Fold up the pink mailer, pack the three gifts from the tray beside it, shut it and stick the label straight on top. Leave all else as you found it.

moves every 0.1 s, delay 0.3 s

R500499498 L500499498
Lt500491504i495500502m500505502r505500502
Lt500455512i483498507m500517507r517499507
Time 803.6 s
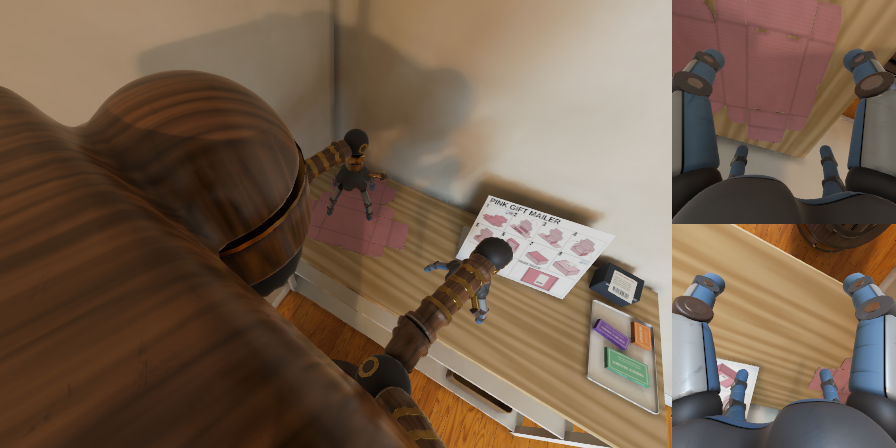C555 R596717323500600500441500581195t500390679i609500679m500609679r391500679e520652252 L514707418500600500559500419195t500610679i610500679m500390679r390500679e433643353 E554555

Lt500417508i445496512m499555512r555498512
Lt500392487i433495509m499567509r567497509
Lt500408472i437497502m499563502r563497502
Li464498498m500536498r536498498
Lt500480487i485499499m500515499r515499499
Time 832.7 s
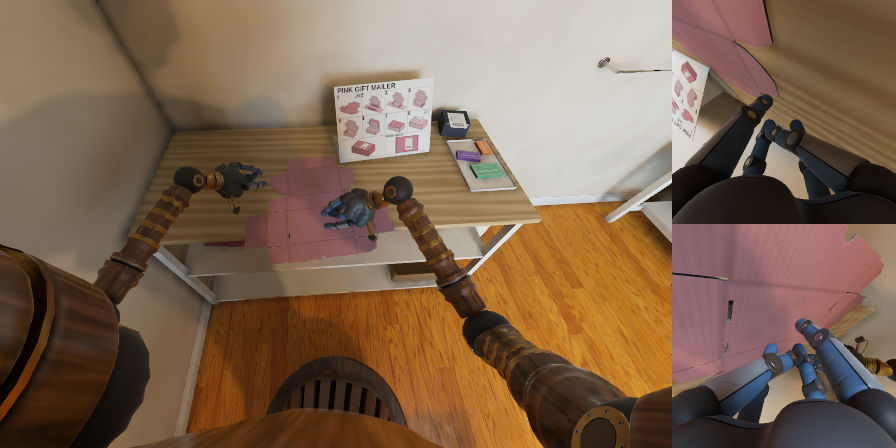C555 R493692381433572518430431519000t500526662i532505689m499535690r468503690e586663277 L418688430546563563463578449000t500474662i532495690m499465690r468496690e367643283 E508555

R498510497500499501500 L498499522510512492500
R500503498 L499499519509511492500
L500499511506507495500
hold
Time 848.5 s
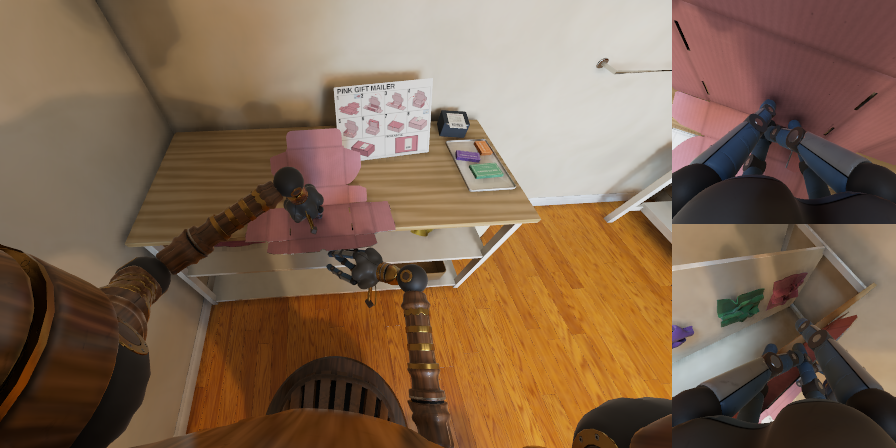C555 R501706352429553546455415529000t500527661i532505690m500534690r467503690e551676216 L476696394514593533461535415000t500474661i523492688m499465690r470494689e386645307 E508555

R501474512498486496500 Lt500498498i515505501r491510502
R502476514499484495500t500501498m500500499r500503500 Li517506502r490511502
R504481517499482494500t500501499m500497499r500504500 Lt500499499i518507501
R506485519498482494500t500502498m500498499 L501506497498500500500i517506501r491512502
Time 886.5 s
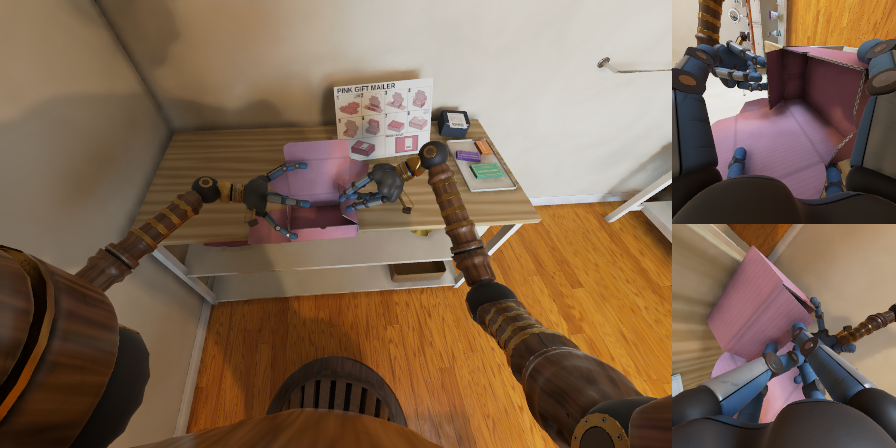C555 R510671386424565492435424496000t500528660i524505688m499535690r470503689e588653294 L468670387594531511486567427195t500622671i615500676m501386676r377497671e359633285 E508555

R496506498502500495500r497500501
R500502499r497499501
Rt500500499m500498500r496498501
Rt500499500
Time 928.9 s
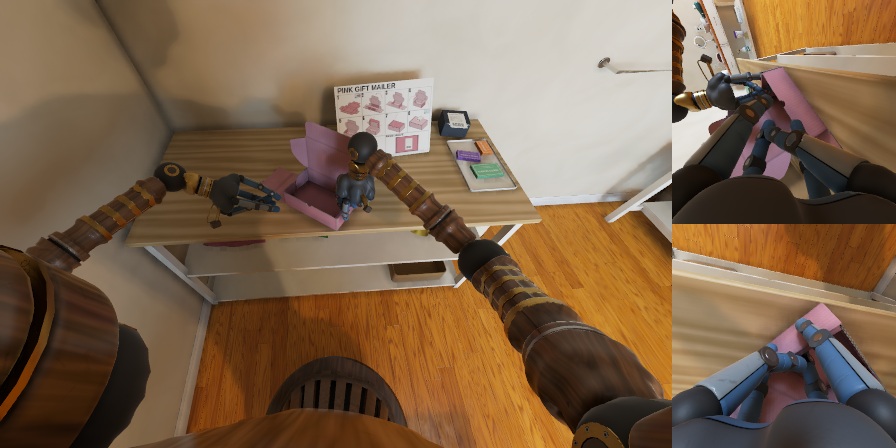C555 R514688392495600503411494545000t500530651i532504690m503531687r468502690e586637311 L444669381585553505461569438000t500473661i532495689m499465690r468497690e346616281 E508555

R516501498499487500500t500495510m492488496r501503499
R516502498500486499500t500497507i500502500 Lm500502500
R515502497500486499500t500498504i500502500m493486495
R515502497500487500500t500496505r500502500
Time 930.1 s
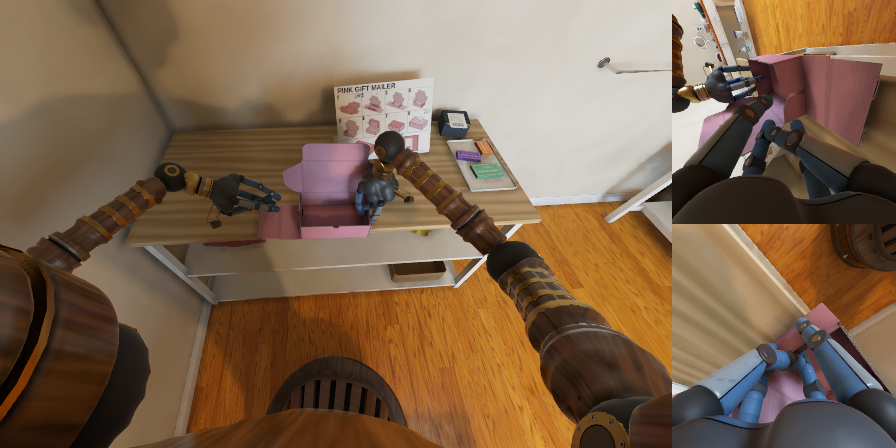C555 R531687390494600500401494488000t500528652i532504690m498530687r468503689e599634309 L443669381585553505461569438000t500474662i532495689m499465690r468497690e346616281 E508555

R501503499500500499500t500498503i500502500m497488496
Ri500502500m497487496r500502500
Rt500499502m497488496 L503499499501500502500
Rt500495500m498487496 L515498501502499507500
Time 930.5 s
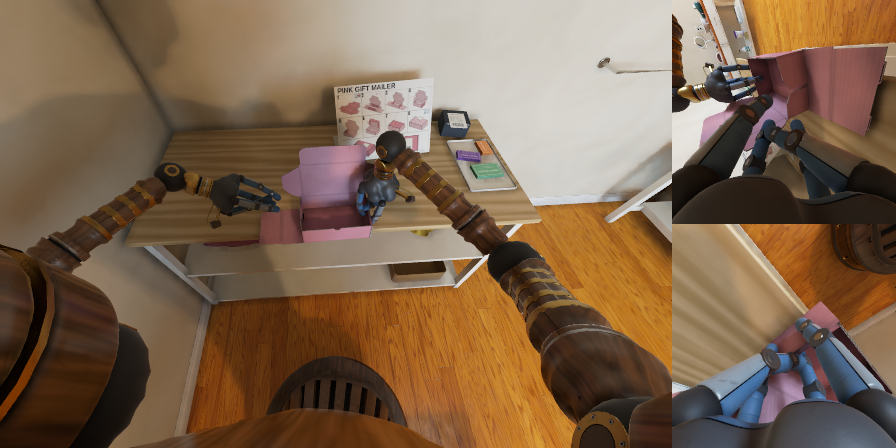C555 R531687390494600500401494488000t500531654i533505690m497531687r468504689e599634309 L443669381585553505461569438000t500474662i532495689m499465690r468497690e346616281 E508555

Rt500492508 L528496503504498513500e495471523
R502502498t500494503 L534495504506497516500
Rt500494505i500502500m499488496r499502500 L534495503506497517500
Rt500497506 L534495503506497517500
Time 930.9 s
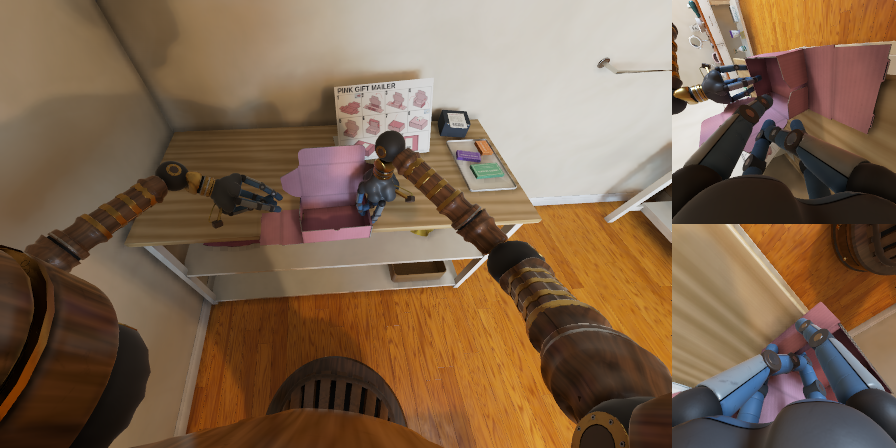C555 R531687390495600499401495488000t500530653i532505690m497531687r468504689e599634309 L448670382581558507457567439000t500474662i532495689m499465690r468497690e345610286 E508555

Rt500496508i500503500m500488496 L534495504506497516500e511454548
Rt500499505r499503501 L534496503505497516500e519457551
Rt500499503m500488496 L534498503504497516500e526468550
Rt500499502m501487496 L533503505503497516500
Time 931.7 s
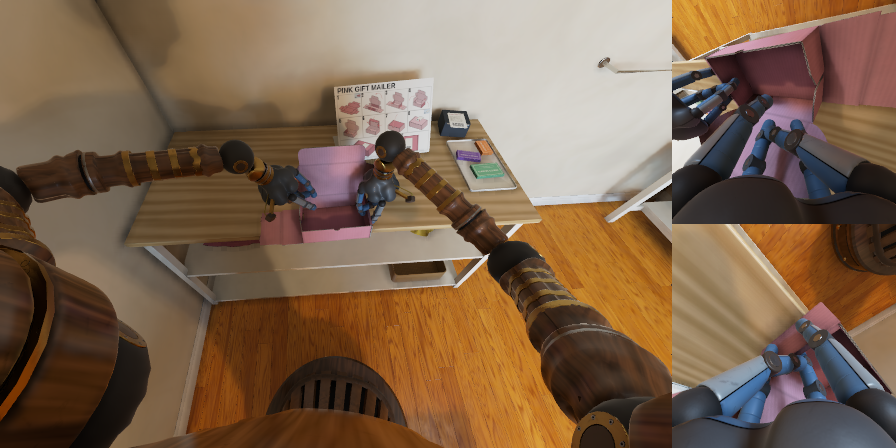C555 R531687390495600499401494488000t500532654i532506690m497532687r467505690e598634309 L473669386546586522434549444000t500474662i532495689m499465690r468497690e355581319 E508555

Rt500493511m502489497r496502501 L508527502e520512514
Rt500495510m502488496 L504529500500499502500
Rt500496508i499504499m502489497r496503501 L501529499
Rt500497505m503488496r495503501 L501527498
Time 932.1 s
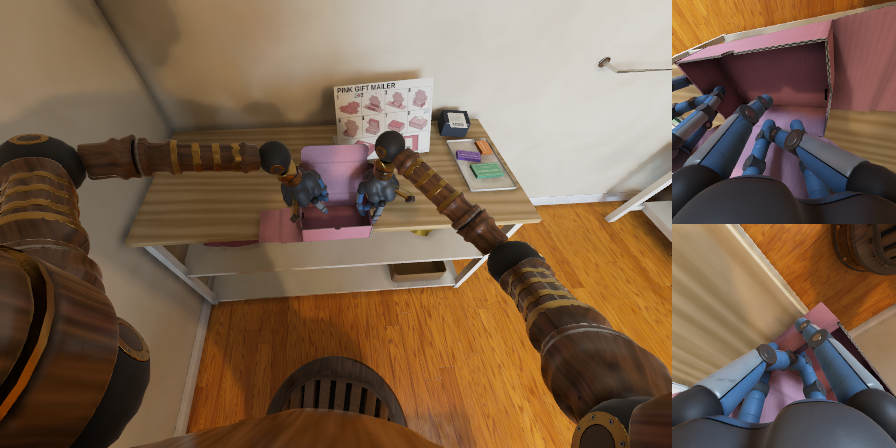C555 R531687390494600500401494488000t500528652i532504690m498530687r470502689e598634309 L482680389528593523429537440000t500474662i532495689m499465690r468497690e371583334 E508555

Rt500498503r495502501 L501523499
Rt500499502r497502500 L500519498
R501501499t500500501i499502499e500496503 L500515499
R501496499500501500500t500495501i498502499m503487496r498502500 L501509499
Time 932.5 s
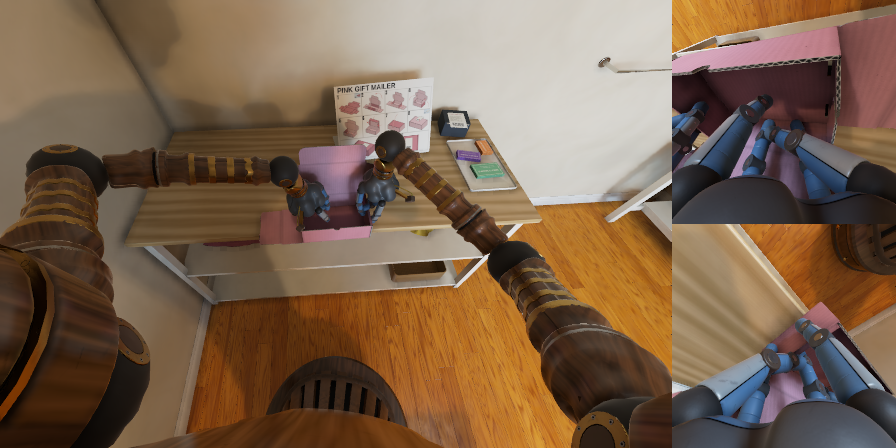C555 R531687390494600500401494488000t500531654i532505689m498531687r466504690e598634309 L483692389527593523429536440000t500474662i532495689m499465690r468497690e374591334 E508555

R502491499499502501500t500489507i497502499m503488496r500502499
R503487499499502504500t500492504i497502499m503487496r502501499 Lr498503500
R504485499499502507500i497503499m503488496r503501498
R505485499499502511500t500501500m502486496 Lr497504500
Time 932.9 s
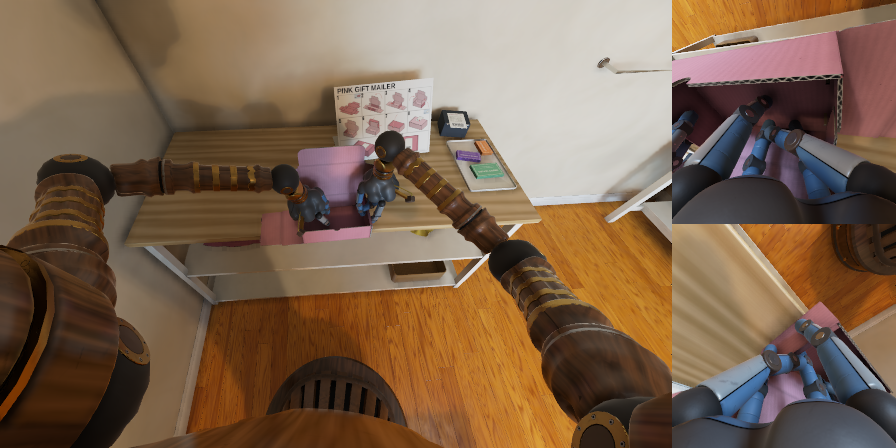C555 R531687390494600499401494489000t500529654i531505688m499531687r464504691e599633310 L482696390527593524429536440000t500474662i531493689m499465690r469494689e374594334 E508555

R506486499499501514500t500502500i498503500m501485496r500501500 Li501502501
R506486498499500514500t500503500m500484496r497500501 Li501503501r499505500
R505485498499500512500m499485496r502499500 Lr498505501
R501483499499500509500i504501502m498497499r502499500 Li500503500r498505501
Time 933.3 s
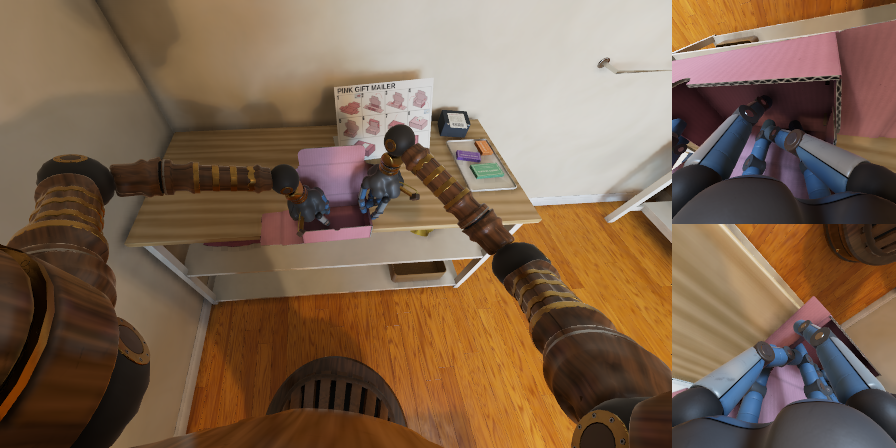C555 R532681390482598498402482491000t500523659i528505688m501530688r467504689e602636306 L482696390528593524429536440000t500474662i531493689m499465690r469494689e374594334 E508555

R499482500499500505500i504498501m497502500 Li499503499r498505501
R499488499499500502500i503498501m497504500 L501508499r500505501
Ri504498501m498504500 Li504503501
Ri505499501m499505501 Li503503501r498506501
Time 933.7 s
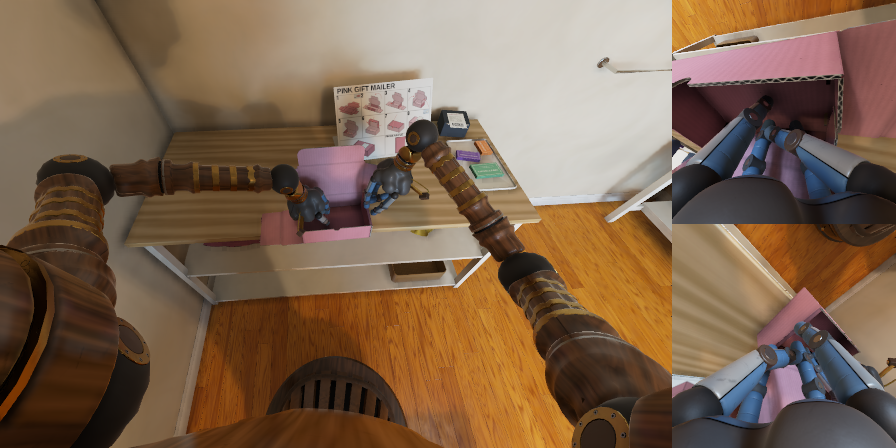C555 R532675389468595497406468492000t500524660i529508689m501527688r467504689e604637304 L482696390528593524429536440000t500474662i530494690m499465690r468495689e373594334 E508555

Lr497506501
Rt500501500i504500501m500499500
Rt500502500i503500500m500497499
R500500500i504500501m500496500 Li504503500r495506501
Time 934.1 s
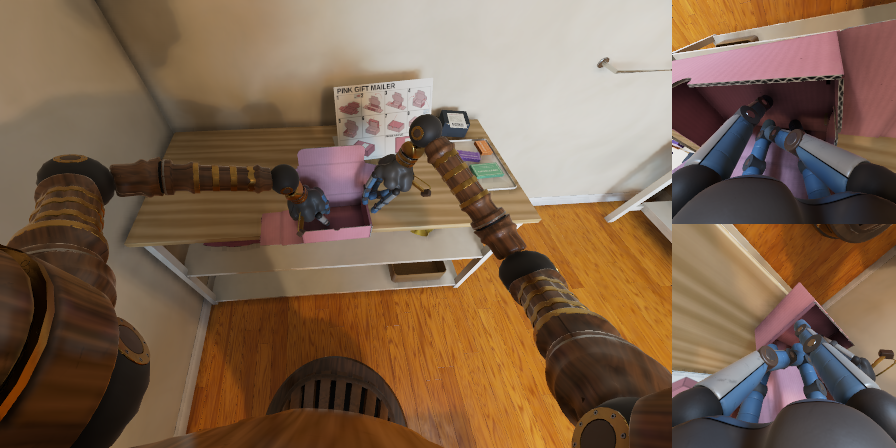C555 R532672389466594497406466492000t500526659i531505690m499533688r468504689e604636304 L482696390528593524429537440000t500474662i531494689m499465690r470495690e374594334 E508555

R499500500t500502499i502500500m500501501 Lr495507501
Ri499500499m500500501
Ri498500499m500496499 Li502503500
Li501503500r494507500
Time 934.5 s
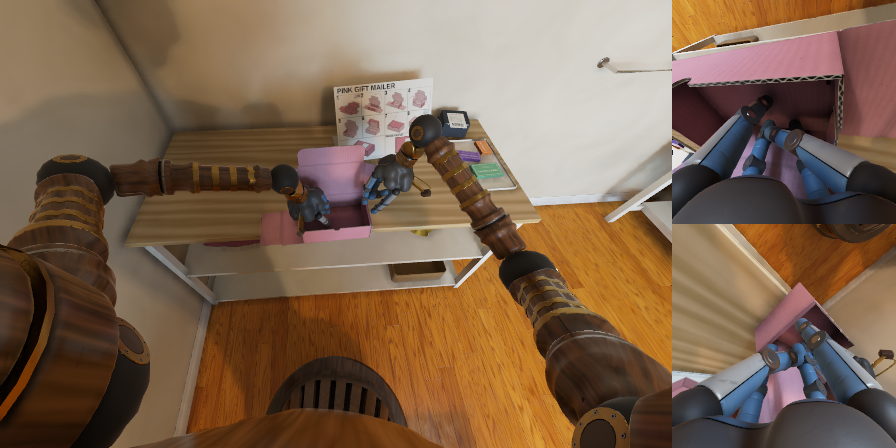C555 R532672389466594497406466492000t500527659i534505690m499533689r468504689e604636304 L482696390528593524429537440000t500474662i531494689m499465690r470495690e374594334 E508555

Rm500499500 Li501503501
Rm500499500 L501495498499501500500i502503501r493507500e501494503
Rm500499500 L500473497500502499500r493508500e494481501
Rt500502499m500499500 L498454496502503498500i501500501r492501501e487473497
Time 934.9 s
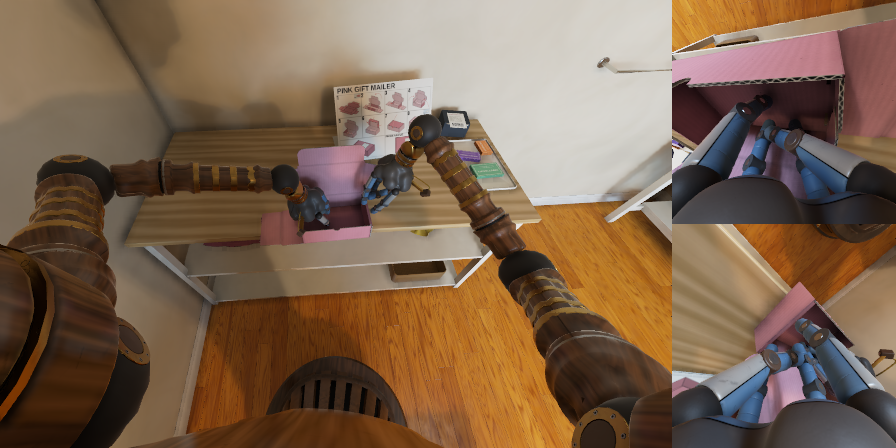C555 R532672389466594497406466492000t500527659i532505689m499533689r468504689e604636304 L482696390528593524429537440000t500474662i532495688m499465690r471496690e374594334 E508555

L494448494503503497500i499498500r495496501e483470493
L486457491503505495500r496494501
Rt500501499m500499500 L476469490503508494500
L464483489503511492500i499499500
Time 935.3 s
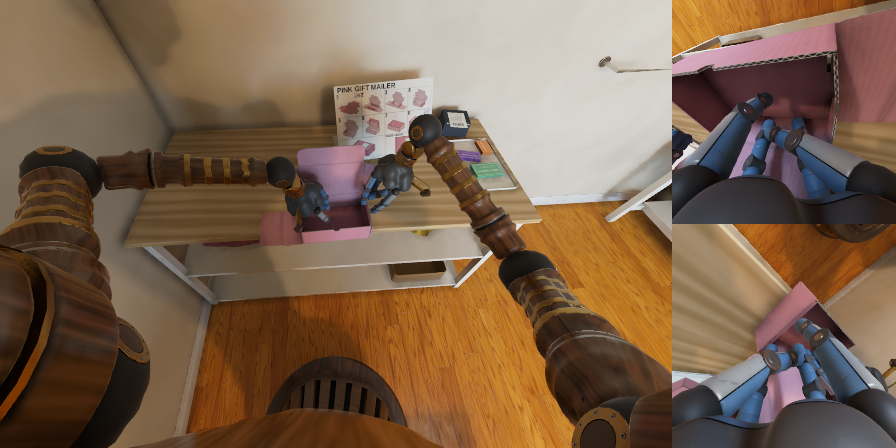C555 R532672389466594496406466492000t500527659i532505689m499535690r468504689e604636303 L482686388530592524428538442000t500474662i534497690m499465690r471503689e370587332 E508555

R500500500 L455493488504513490500r495499501e458489453
R496500500500503500500m500499500 L453499487505513490500e464486455
R490499499501508501500 L457501487504511491500e471494458
R485500499501511501500m500498500 L462503488503510492500e477503462
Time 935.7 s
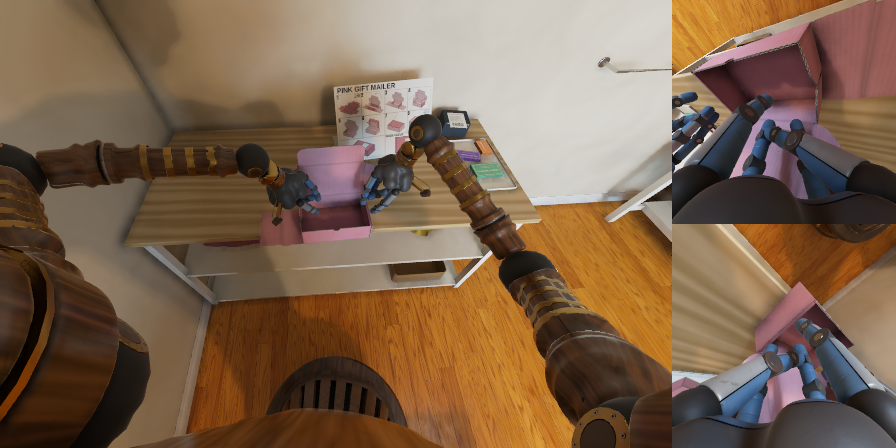C555 R532672389466594497406466492000t500528659i532505689m499537690r468504689e604636304 L470671384543587524425549455000t500474662i532495690m499465690r468497690e351577315 E508555

R483500500500513500500 L464506487504509491500e480519458
R481500500500514500500m500496499 L462510484504509490500e480538446
R479499500500515501500t500502499m500495499 L461514480504508489500
R477499499501516501500m500495499 L462520475505505488500
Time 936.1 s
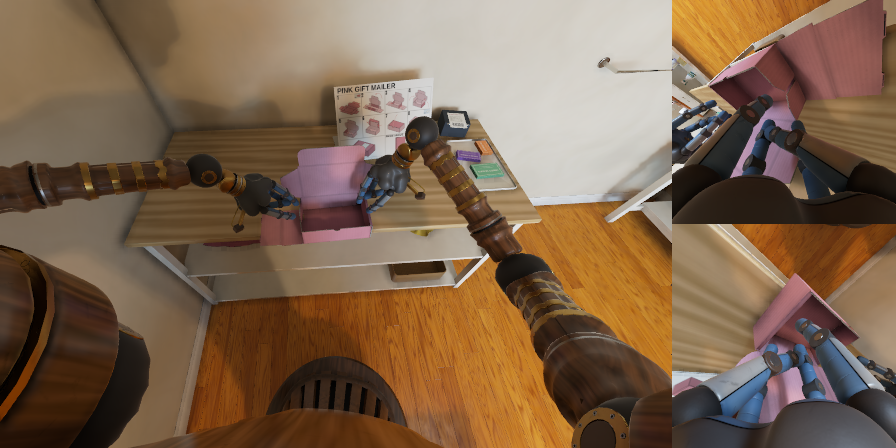C555 R527672389465594501406465504000t500528659i532505689m499537691r468504689e601639303 L452672379558579521427562471000t500474662i532495690m499465690r464496691e339577296 E508555

R477500500501517501500e488506501 L464525471505503488500
R477501500500517501500t500499501m500496499 L466528470504502488500
R481504500500515500500t500500499 L469530471503501488500e516551448
R485510500500511500500 L473532474503501489500e518543460
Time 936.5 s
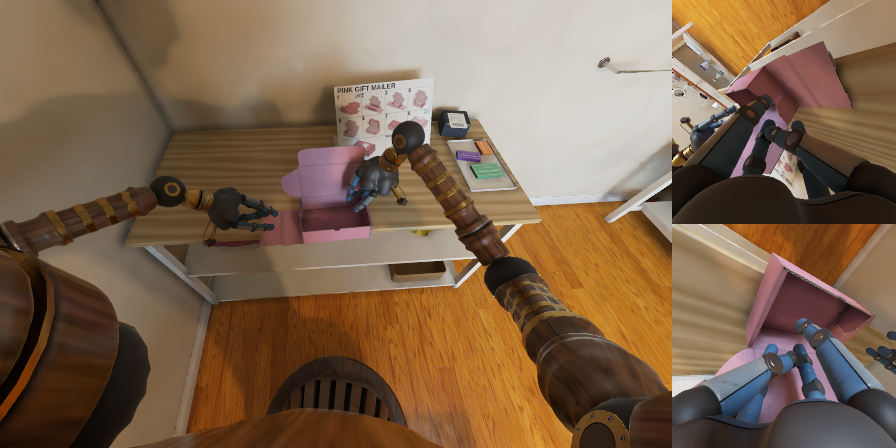C555 R517672390466594510410465526000t500528660i532505689m499536690r468504689e596642302 L435679370572566520437575482000t500474662i532495690m499465690r464496691e336602266 E508555

R489517500501508501500t500503496m500497500 L479532479502501491500e518535474
R494523500m500498500 L486532485501501495500e517529488
R498527499500502500500t500502498m500497499 L492533491501501498500e514522498
R501530498t500501500m500497499 L497534496e512518506
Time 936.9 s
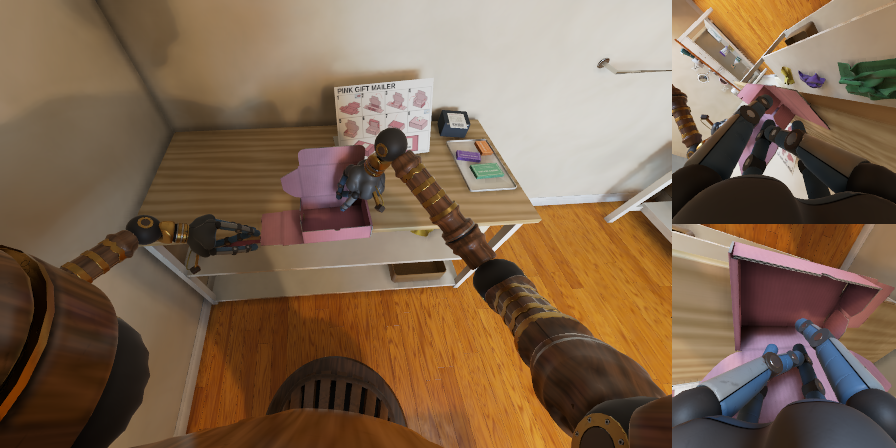C555 R510674391468594516417465543000t500527660i532505689m499535690r468504689e592644303 L423690360582552522450585486000t500474662i532495690m499465690r464496691e341618249 E508555

R501528499m500496499 L500528498e509514508
R501526499m500498500 L501514499e505507506
R501522499t500500499 Le501501504
R501518498m500497499
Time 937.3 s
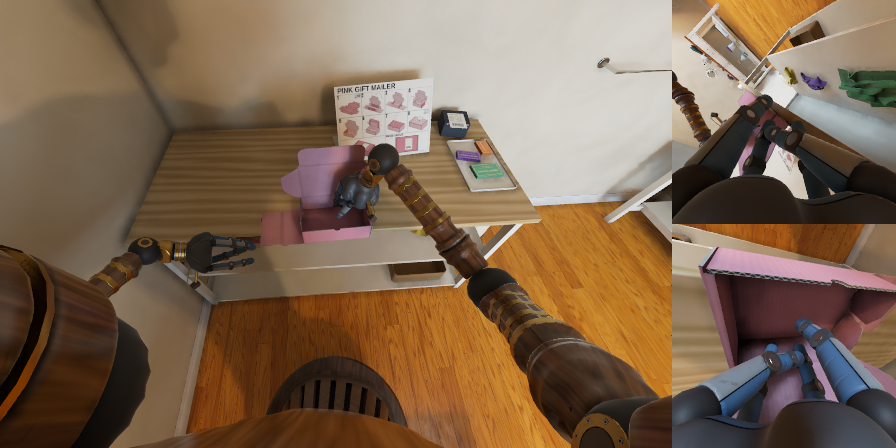C555 R508686391469593517419465546000t500528660i532505689m499536690r468504689e590649299 L419705356586546522455589488000t500474662i532495690m499465690r464496691e348629245 E508555

R501513498t500503496m500496499 L500499499500500500500
R500509498t500502498r501498500
Rt500501500r501496500
Ri501496501r501495500
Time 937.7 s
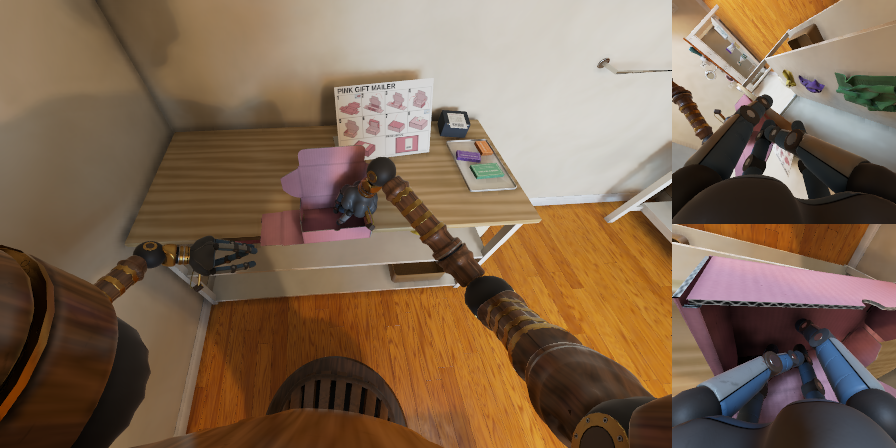C555 R508696392469593518419464546000t500527660i532506689m499537691r469505689e589652295 L419709356585547522455588488000t500474662i532495690m499465690r464496691e349631246 E508555

Rr501494501
Rt500500499i500495500r500493501 L506499500
Ri501495500r499493501 L517497501
Rr498492501 L525496503500499500500e500501504
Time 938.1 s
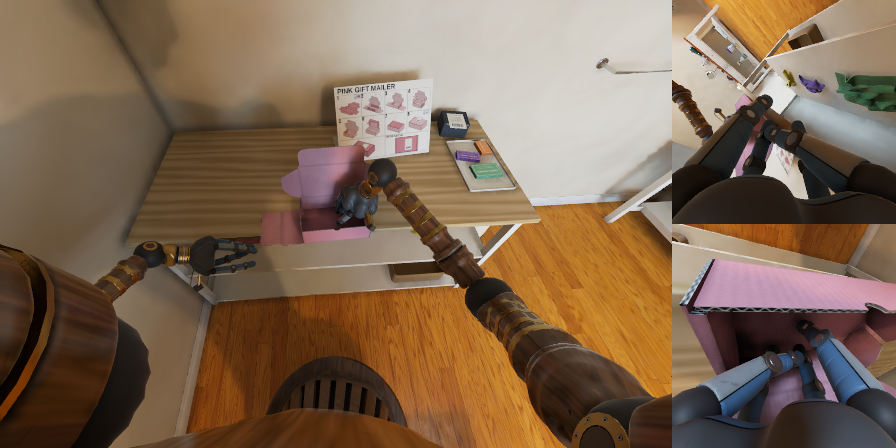C555 R508696392468593518419464546000t500528660i532508689m499536690r469507689e589652296 L419709356586547522455588488000t500474662i532495690m499465690r464496691e349631247 E508555

Rt500501499i502495501r497492501 L527494503e499500505
L524492502e499499504
R499509498i501495501r496491500 L518487501
L512482501
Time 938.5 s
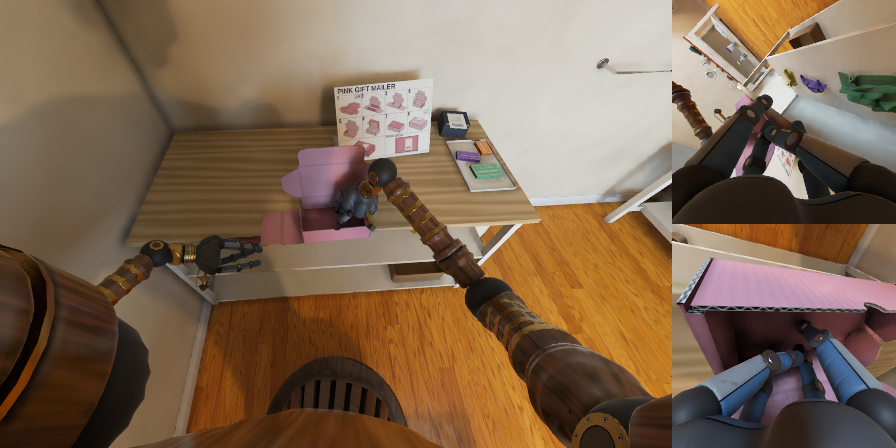C555 R508696392468593518419463546000t500527660i532507689m499536690r471506690e589652296 L426708357585547523455588488000t500474662i532495690m499465690r464496691e349631248 E508555

Ri504494501r495491500 L506476501500501500500r503500499
R499509499500500499500i499494499 L504473501500502500500r504500499e490485505
Rr493491500 L504471501500505501500
Ri503494500 L505471501500507501500r499499500
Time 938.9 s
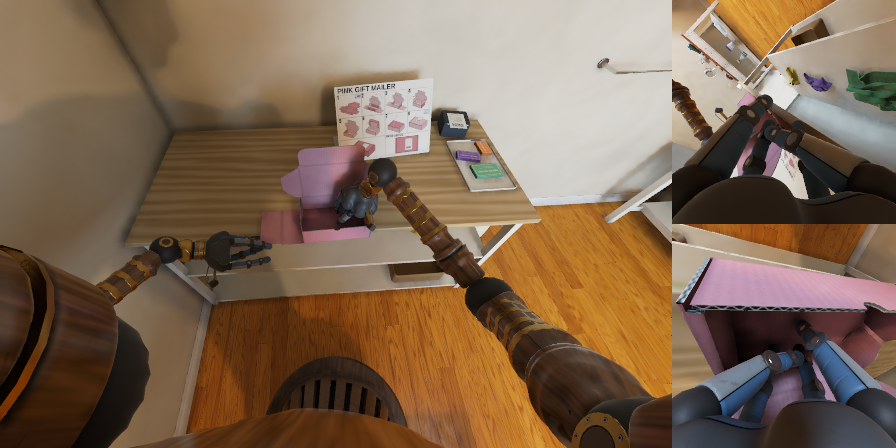C555 R508696392468593518419463546000t500527660i530507690m499536690r471505689e589652296 L433702358585547523455588488000t500474662i532495690m499465690r464497691e347629249 E508555

Ri503494501r492492500 L507472502500508501500
Ri503495501r491492500 L509473503500507500500e493486519
Rr491492501 L512474503500506500500r500498499e493485517
Ri505495501r489492502 L516476502500504501500r501497499
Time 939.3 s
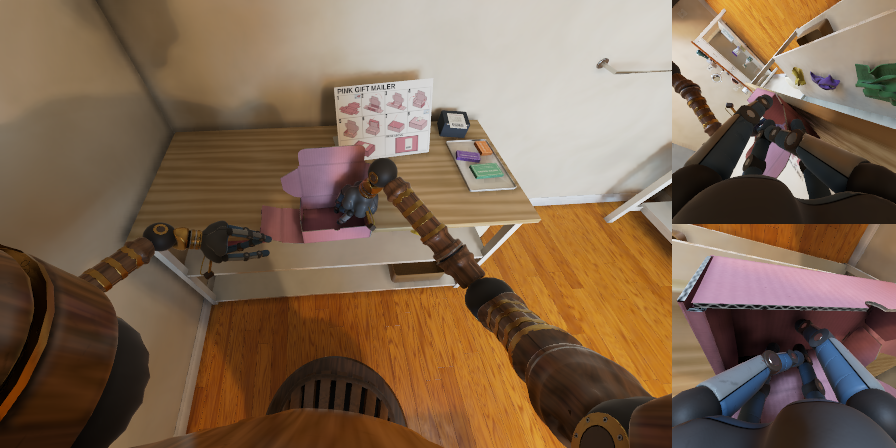C555 R508696392468593519419463545000t500527660i531505689m499536690r471503688e589652296 L435689358586548516453588491000t500474662i532495690m499465690r468498690e343621255 E508555

Ri506495501r493492502 L518477502
Rt500502499r486492503 L521479501500500501500r502497499
Ri505495501r494493502 L522481501r502497499e497490512
Rt500501499i503495501r486493504 L523484502500500501500r503498499e498490515
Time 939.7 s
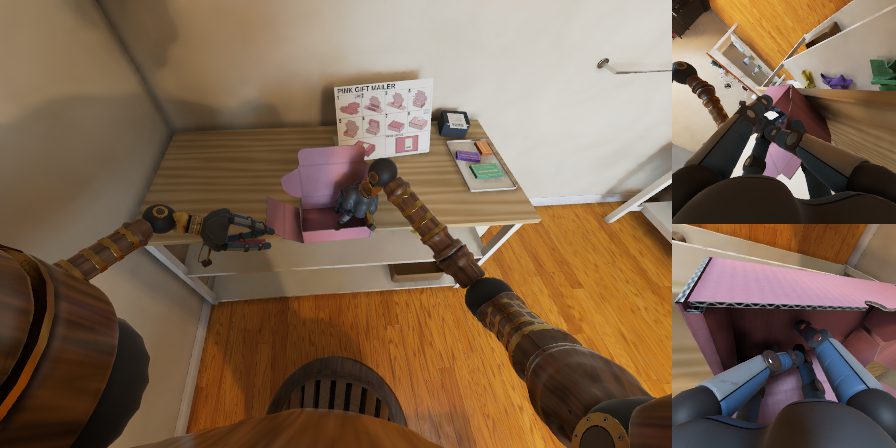C555 R508696392467593518419463545000t500527660i530505689m499536690r469503687e589652296 L441679359586550509450587494000t500474662i532495690m499465690r468498689e340615261 E508555

Rr494493503 L524487502r504498499e499492516
Rr488493504 L524489502500500501500
Rr491493503 L524491502
Ri503496502r492493502 L525493503r500494500
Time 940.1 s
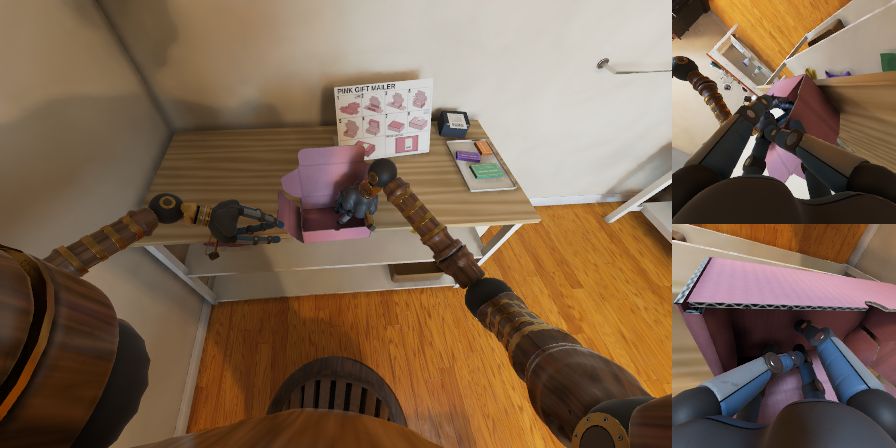C555 R508696392468593518419463545000t500528660i530505688m499536690r469503688e589652296 L449672360585551509449586494000t500474662i532495690m499465690r470496688e339611266 E508555

Rr493493502 L525495504501501500500r497492501
Ri507497502r493494502 L526497506r497491501e505498522
Ri512497502r492494502 L524500508500500500500r495490501e506498524
Ri509497502r490493502 L522503509499500501500r494492502
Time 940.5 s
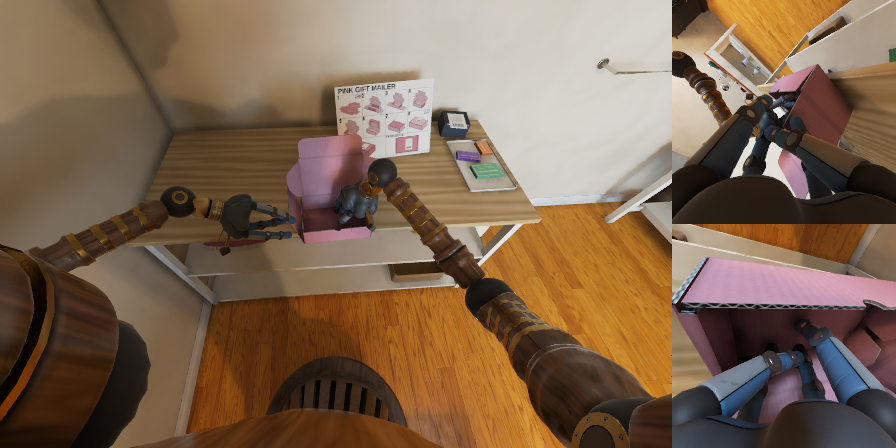C555 R508696392468593518419463545000t500527660i529504689m499536690r470503689e589652296 L459668362585553509448585494000t500474662i532495690m499465690r475502687e340608275 E508555

Rr488493503 L521504511499500501500r492493502
Rr488493503 L519505514498500501500r489494503
Ri510497502r488494502 L514506517497500501500r487496503
Rr491494502 L508507520497500501500r483499504
